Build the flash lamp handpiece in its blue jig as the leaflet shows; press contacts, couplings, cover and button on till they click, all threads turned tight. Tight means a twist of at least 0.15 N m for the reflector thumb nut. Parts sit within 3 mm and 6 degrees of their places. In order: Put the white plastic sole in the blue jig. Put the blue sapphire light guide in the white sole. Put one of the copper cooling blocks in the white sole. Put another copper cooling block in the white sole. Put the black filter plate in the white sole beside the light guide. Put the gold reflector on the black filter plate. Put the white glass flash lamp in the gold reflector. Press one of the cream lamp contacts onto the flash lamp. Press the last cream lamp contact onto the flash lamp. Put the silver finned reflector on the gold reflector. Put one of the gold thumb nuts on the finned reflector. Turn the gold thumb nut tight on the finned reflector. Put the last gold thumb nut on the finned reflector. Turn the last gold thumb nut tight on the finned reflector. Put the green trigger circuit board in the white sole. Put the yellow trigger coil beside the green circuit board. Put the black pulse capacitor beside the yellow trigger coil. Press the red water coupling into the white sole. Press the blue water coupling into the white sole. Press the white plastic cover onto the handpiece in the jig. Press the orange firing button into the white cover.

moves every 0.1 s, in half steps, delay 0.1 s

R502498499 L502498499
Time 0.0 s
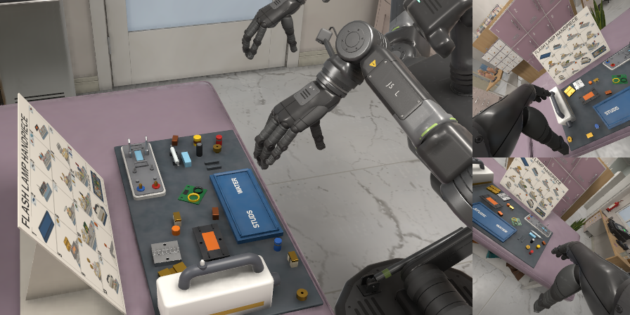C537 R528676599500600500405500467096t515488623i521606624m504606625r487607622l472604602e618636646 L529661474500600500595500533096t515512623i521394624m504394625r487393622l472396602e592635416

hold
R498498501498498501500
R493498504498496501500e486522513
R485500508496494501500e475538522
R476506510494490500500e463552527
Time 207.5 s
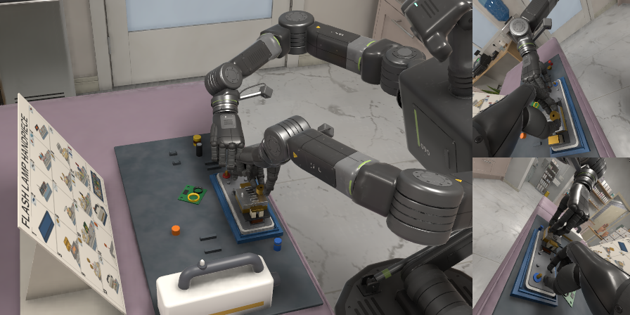C537 R506723536502596473511473404003t515534624i516560625m507543574r490540566l479539559e546679632 L520712510500600500558500419018t517471625i524438625m506438625r490457556l478458551e578642428

L502500501500428500500t499503500i500496500r500502506l501502505e514422554
L502500501500430500500t498501500r500501504l500502503e501462542
L500498500500432500500r500501507l501502505e487500523
L500498500502454501500l500500503
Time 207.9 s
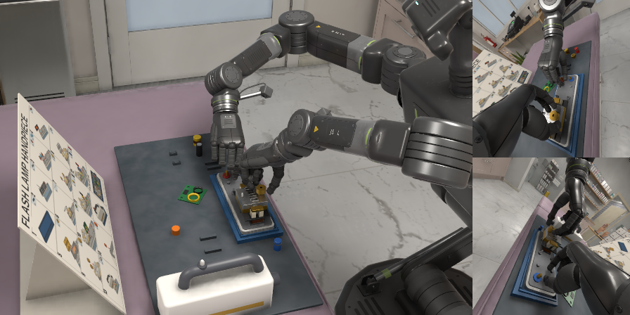C537 R506723536502596473511473404002t515534624i516560625m507543574r490540566l479539559e546679632 L520712510500600500589500455025t516474625i524434625m506433625r490459560l478460555e579633436

Lr500501505
Lr500500502l500500502
Lr500500501l501501502
L501498498
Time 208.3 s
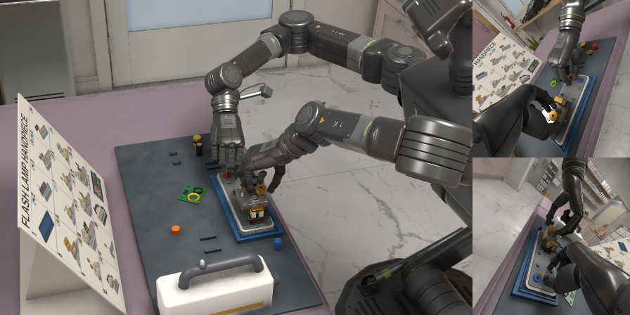C537 R506723536502596473511473404002t515534624i516560625m507543574r490540566l479539559e546679632 L520712510499600500595501468025t516473625i524434625m506433625r490460566l479461559e578633436

hold
Rt499484502
L501498498
hold
hold
L502498499
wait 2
Lt499494500i500505500m500505500
L501498498500504500500
Li500505500m500505500
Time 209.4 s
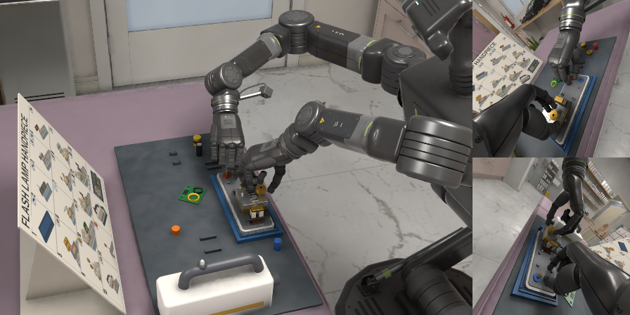C537 R506724536502596473511473404003t515534624i516560625m507543574r490540566l479539559e546679632 L520712510499600500595501468020t515471625i524436625m506436625r490460566l479461559e578633436

L500500500500506500500t500495500i500505500m500505500
L502500501500506500500t500499500i500501500m500501500
L502500499500506500500t501488496i499505498m500505497r500500499l500500499
L502500499500512500500t502478491i498509496m500509495r500500497l500500497
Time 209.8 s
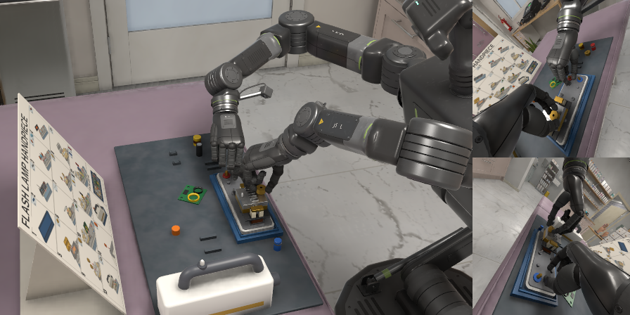C537 R506724536502596473511473404003t515534624i516560625m507543574r490540566l479539559e546679632 L520711510499600500593501464016t515469625i524439626m506438626r490460566l479461559e578634435

L500498500500526500500i498510496m500510495
Rt499485503 L500498500500536500500t502481493m500509496r500500497
L500498500500540500500r500500497l501499498
L502498501500542500500t500479492i498510496m500509496l501499498
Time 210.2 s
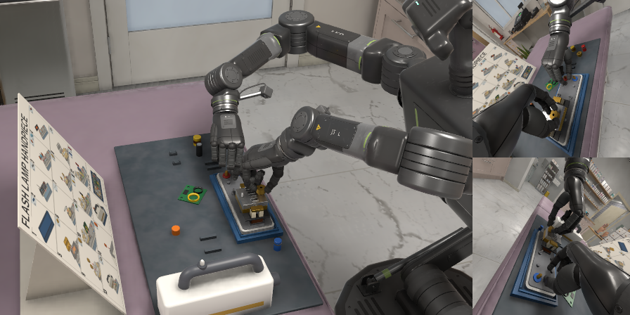C537 R506723536502596473511473404003t515534624i516560625m507543574r490540566l479539559e546679632 L520712509500600500586500448012t517467624i524439625m506440625r490460563l479461557e578638431

L502498501502542501500t499476491i498512496m500510496r500500497l501499498
L502498501502542501500t499473489i498513495m500511495r500500497l500500498
L502496501500542500500l500500498
L502498501500542500500t498474489r500499497l500500498
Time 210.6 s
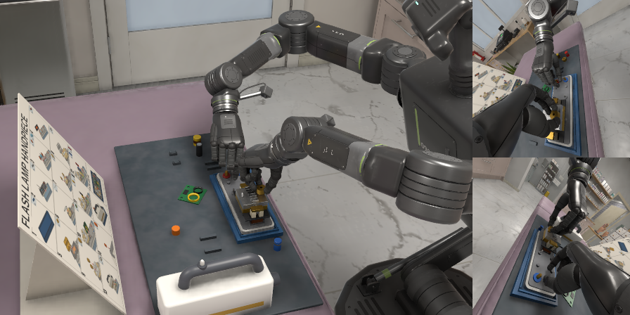C537 R506723536502596473511473404003t515534624i516560625m507543574r490540566l479539559e546679632 L520712509499600500567501426012t518466624i524439625m506440625r490460559l479460554e577646426

L501498502501542498500l500499498
L502498501501542498500
L502498501500542500500
L502498501500536500500t497474489r499499499l500499499e489532503
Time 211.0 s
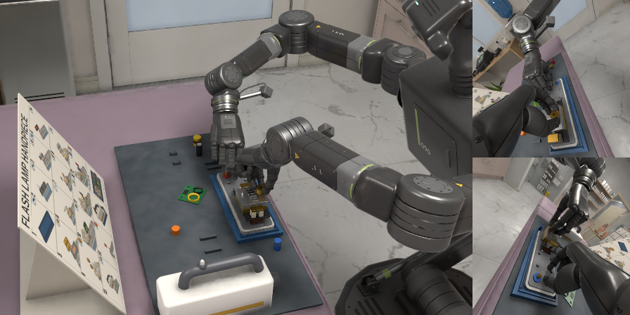C537 R506723536502596473511473404003t515534624i516560625m507543574r490540566l479539559e546679632 L520712509500600500547500412012t518466624i524439625m506440625r490459557l479459552e575654424

L501498502500528500500
L501498502500518500500
L504498501500514500500t496474489r500498499
L504498501501514498500
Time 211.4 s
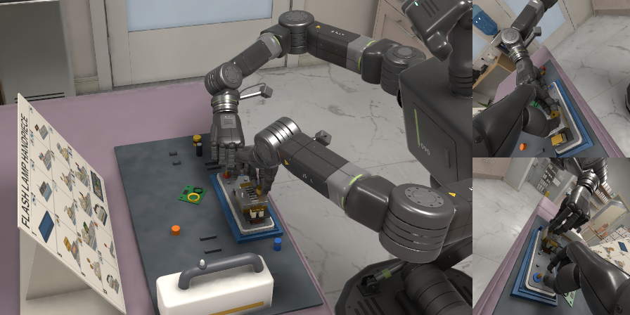C537 R506723536502596473511473404003t515534624i516560625m507543574r490540566l479539559e546679632 L520712509499600501529501404012t518466624i524439625m506440625r490458556l478458551e573659425

L502498501501516498500
L502498501501512498500t495474489
hold
hold
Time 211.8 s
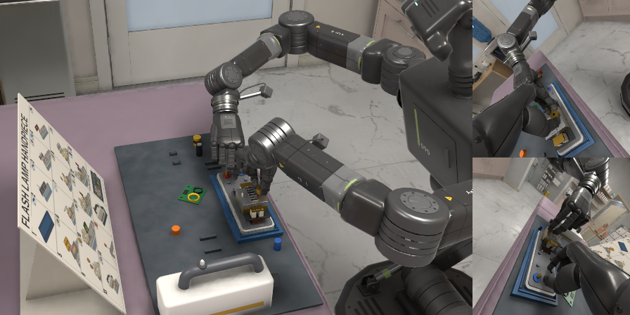C537 R506723536502596473511473404003t515534624i516560625m507543574r490540566l479539559e546679632 L520712509500600501521501402012t518466624i524439625m506440625r490457555l478458551e572662426

R500498500500500500500 Lt494474489
hold
hold
Rt499492500
